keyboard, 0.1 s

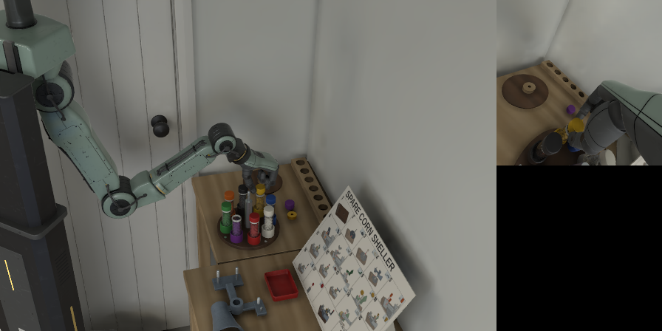R 51 1293 1660, 4 100 1, 92 -4 39, 14, tips 20 33 148, 21 79 150, 8 54 76, -14 51 68. Base. Camera 1415, 1 59 81, 100 -1 0

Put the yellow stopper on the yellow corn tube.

> a1 f2 thumb 0 -1 0
